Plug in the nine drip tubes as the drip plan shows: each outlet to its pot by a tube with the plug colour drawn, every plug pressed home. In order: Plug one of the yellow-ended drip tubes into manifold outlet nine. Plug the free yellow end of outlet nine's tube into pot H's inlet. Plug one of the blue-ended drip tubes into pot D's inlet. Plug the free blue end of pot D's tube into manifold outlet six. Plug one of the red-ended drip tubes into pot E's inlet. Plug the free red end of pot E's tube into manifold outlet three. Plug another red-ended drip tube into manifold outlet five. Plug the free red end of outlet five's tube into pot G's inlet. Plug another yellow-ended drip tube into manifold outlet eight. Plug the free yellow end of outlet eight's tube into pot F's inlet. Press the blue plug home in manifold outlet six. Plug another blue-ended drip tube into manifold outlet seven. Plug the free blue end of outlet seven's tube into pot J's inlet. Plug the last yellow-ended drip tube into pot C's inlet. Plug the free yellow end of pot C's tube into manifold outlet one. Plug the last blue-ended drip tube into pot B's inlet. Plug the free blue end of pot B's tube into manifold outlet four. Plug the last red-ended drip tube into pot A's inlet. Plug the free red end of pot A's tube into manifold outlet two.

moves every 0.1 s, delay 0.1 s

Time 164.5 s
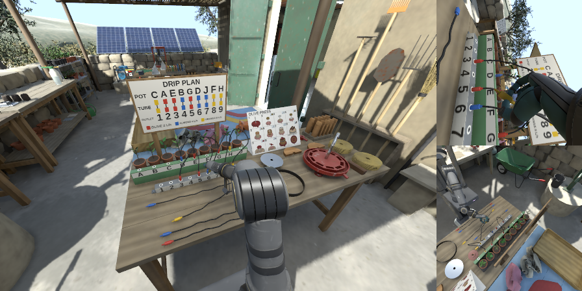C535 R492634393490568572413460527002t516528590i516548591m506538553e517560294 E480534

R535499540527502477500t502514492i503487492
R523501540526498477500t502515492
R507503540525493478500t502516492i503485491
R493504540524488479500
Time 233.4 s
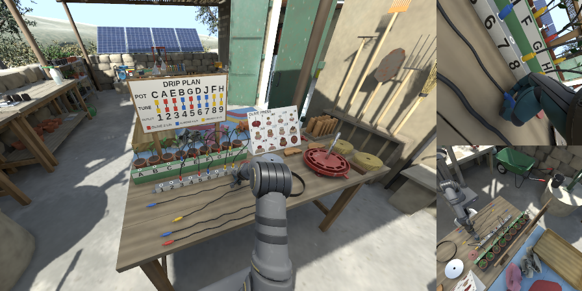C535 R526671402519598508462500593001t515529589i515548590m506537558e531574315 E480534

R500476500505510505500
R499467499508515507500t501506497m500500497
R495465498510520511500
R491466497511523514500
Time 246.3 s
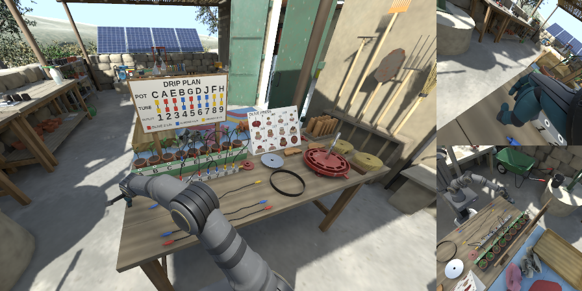C535 R400651354485598488442501581012t515522590i515557591m505537562e487578299 E480534

hold
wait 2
B500496500
B501484500
B501468499
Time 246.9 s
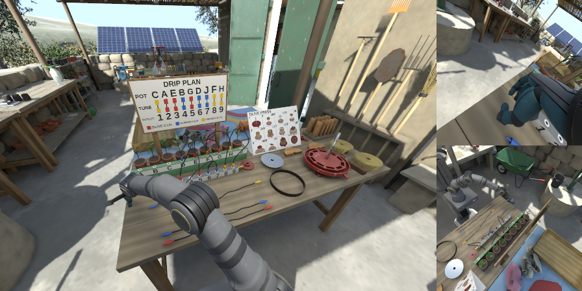C535 R400651354485598488442501581012t515522590i515557591m505537562e487578300 E480534

B502455499
B502449499
B502451499
B501460499
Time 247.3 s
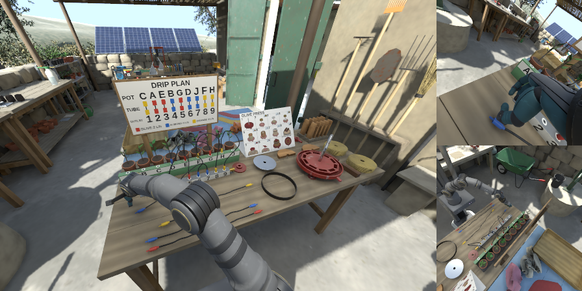C534 R405651361485598488442500581012t515522590i515557591m505537562e491578307 E480534

B501475500
hold
hold
hold
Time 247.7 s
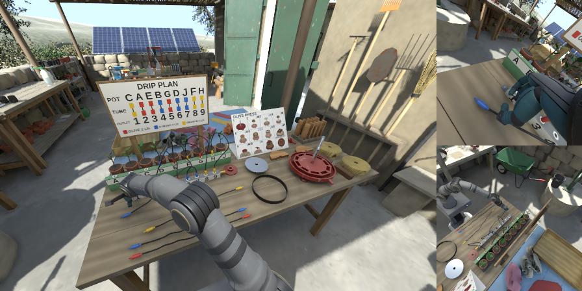C534 R400647361484598488442500582012t515522590i515557591m505537562e486575306 E480534

hold
hold
hold
hold
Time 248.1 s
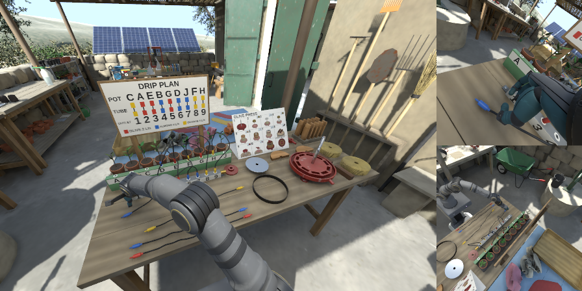C534 R403648358485598488440501580012t515522590i515557591m505537562e491575305 E480534

E507505
E529521
E557542
E577558
E576557
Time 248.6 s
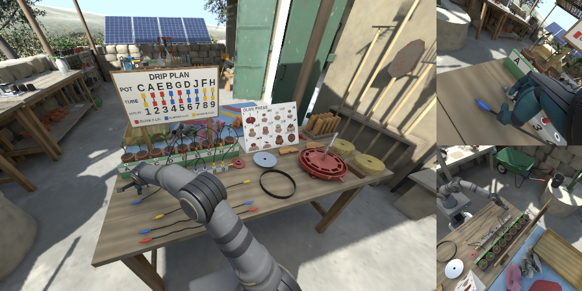C536 R411647364484598489445501584012t515522590i515557591m505537562e496574306 E486538

E553540
hold
hold
hold
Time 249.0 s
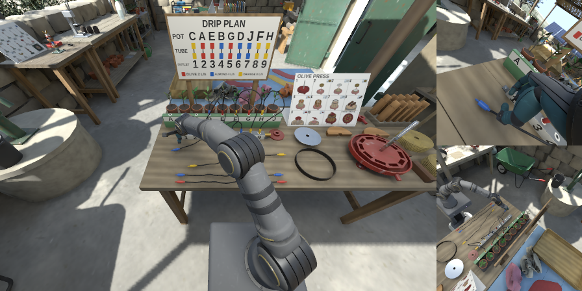C549 R447640385482598494473501596012t515522590i515557591m505537562e511567305 E500550

hold
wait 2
R499506499
R497514499500501500500
R494524498500502501500
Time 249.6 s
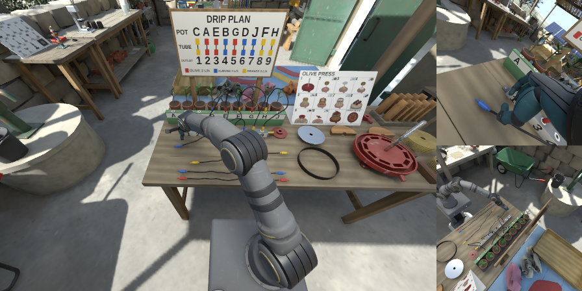C550 R451640387482598495475501597012t515522590i515557591m505537562e512567305 E501550

R493531497
R492534497500502501500
R492535496500502501500
R493531497
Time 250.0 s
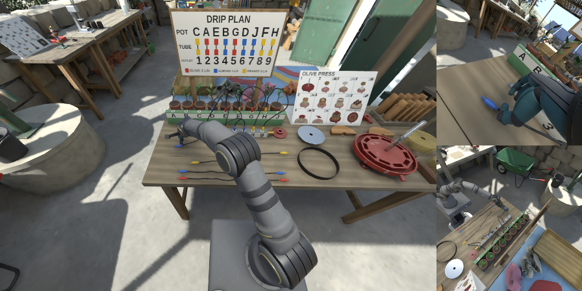C550 R448648386481598495477501597012t515522590i515557591m505537562e509570306 E501550

R495526498
R497521499
R497515499
R499510499
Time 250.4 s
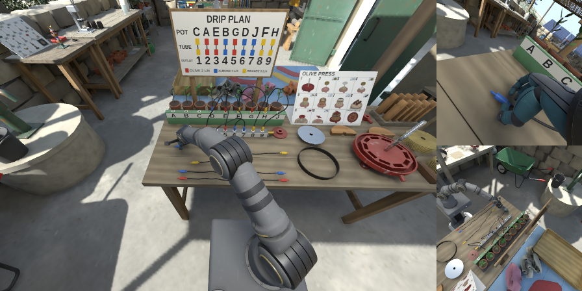C550 R446657385480598495478500598012t515522590i515557591m505537562e505575307 E501550

hold
R501502500
hold
hold
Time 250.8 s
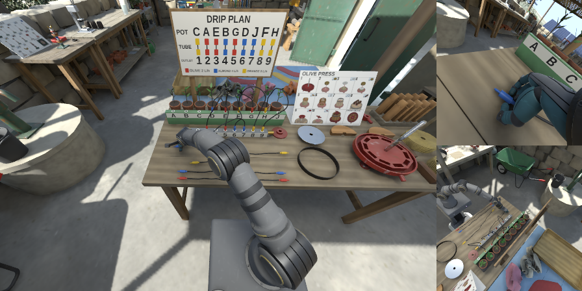C550 R446660385480598495478500598012t515522590i515557591m505537562e504576307 E501550

Rt500503500i500498500
Rt500505500i500495500
hold
Ri501495500
Ri501495500
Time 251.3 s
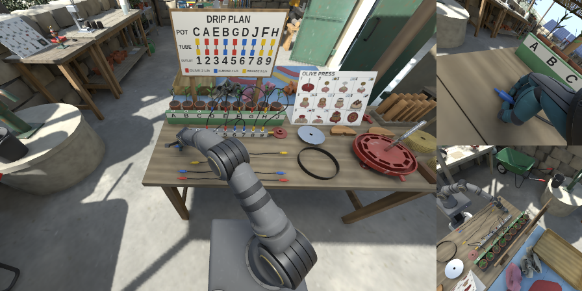C550 R446660385480598495478500598007t515526590i515553591m505537562e504576307 E501550

Rt500501500
Ri500499500
Rt500503498i500496497m500500499
Rt501510495i502490494m500500497
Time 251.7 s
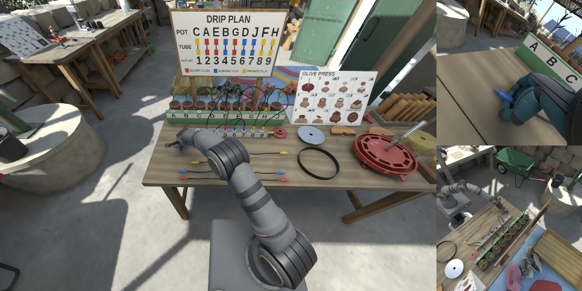C550 R446660385480598495478500598004t515527590i516550592m505537562e504576307 E501550

Rt502514492i503486491
R501499500501500500500t501512494i502489494m500500497
R501494500502498499500t501508497i501492497m500500497
R501487500504495499500t500505498i500494498
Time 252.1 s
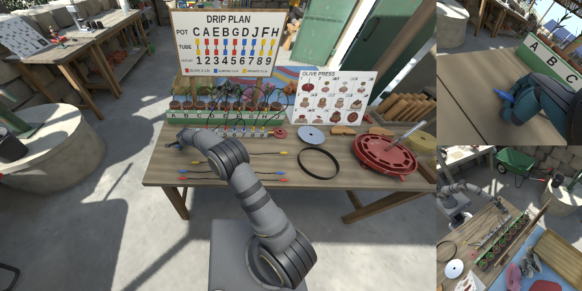C550 R446660385480598495478500598001t515529589i516548590m505537559e504576307 E501550

R504475499507491498500m500500497
R511465498510487497500t501505498
R525461496512485494500t501506498m500500498
R542461494513483492500m500500498
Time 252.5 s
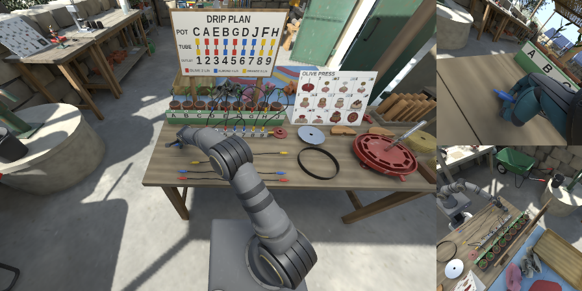C550 R447654385482598500470495595002t514528589i515548591m505537556e506572305 E501550

R558464492514484489500
R570467491515484487500t502508497i502492496m500501498
R576470490515485485500t502510496i502490495
R579471490516486484500t502511495i502489494
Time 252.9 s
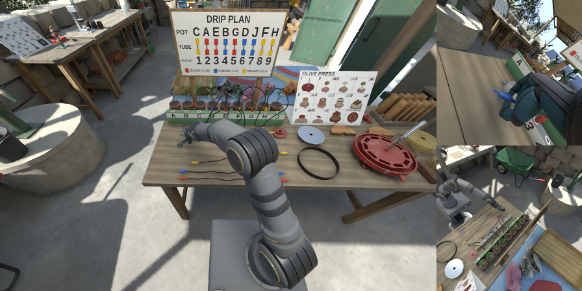C550 R462643383491599513453484587002t515528589i515548591m505537554e517560300 E501550

R580472489516488483500t502512494i502488492
R581472489516489482500t502514493i502486491
R581475489516490482500i501486490
R582478491515491481500t502515492i502485490
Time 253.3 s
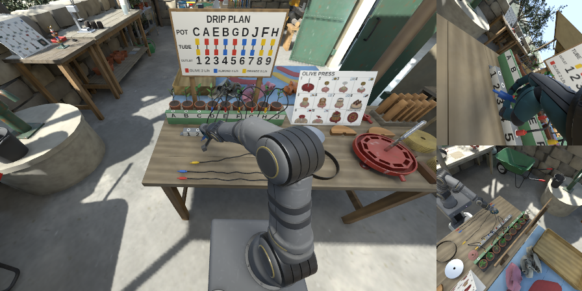C550 R486634381505595530439479576001t515529589i516548591m505538553e529550290 E501550

R583485493513493481500i503485491
R584491494511494481500
R585496496510496482500
R586499496509497482500
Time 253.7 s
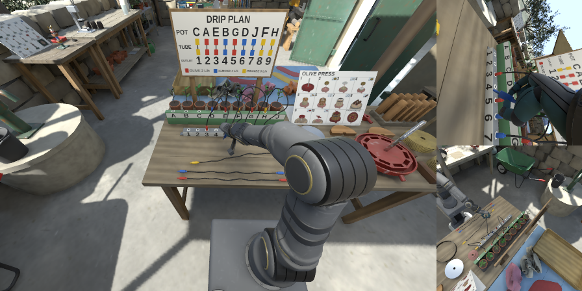C550 R512628379520587546428481567001t515529589i516547591m505538553e537545280 E501550

R586500497508497482500t502511495i502488493
R586500497507498482500t502507498i502492496m500500499
R586500497506498483500t501506498i501493496
R586501497506498484500
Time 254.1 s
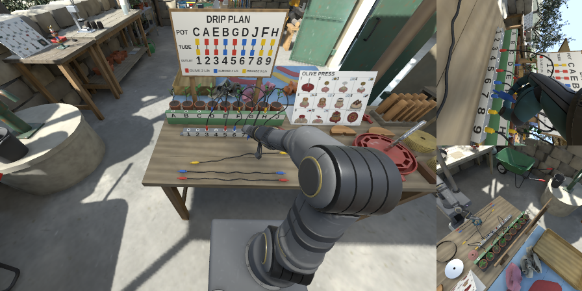C550 R539627378534577555423489563001t515529589i517548592m505538553e540544276 E501550

R585501499507498485500t501507497
R584500501507497485500
R581500510510495485500
R577500521512492485500
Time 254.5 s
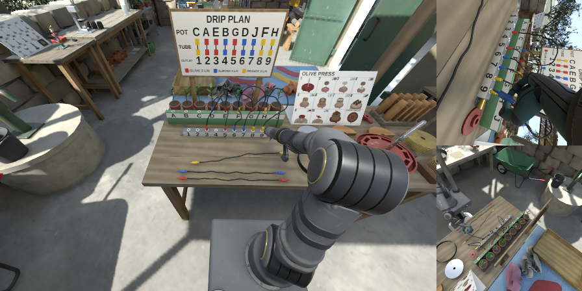C550 R566627378544566561420498560002t515528590i515548592m505538552e545545279 E501550

R570500535515489486500
R561499546517487486500t502508497i502492496m500500501
R545499554518486488500t502510496i502490494
R528499559518486489500t502512495i502489493
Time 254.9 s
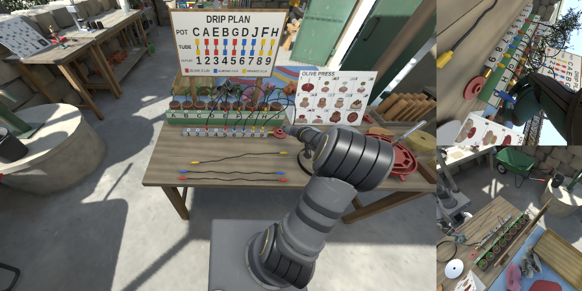C550 R588626387546550574414502552002t515528590i515548592m505538552e554552291 E501550

R509498563517487492500t502513494i502487492
R495498565516488494500t502515493i502486491
R485498564515489496500t502516491i502485489
R480499562514491497500i503485490
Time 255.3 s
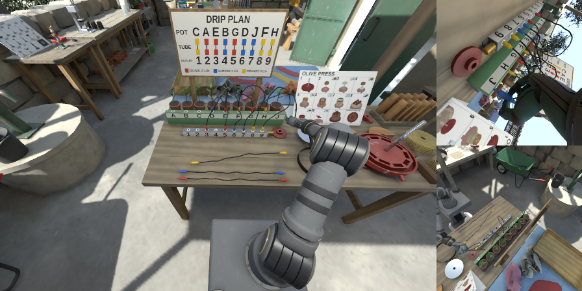C550 R594626406538531587408503539001t515529590i515547591m505538553e562565303 E501550

R477499557513493498500
R477500551512495499500t502515492
R480500541509497500500
R484500530507498500500
